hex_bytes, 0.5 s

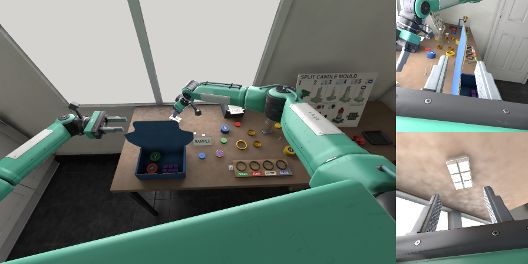R -108 619 623, -39 89 25, -56 -1 -83, 62. L -308 475 407, 100 -1 2, 2 0 -100, 40. Base. Head -12 52. Camera 709, 0 79 61, 100 0 0

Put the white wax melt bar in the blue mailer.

81E7D086F7F17F77D36F4800800800800800800A2D800800800800800
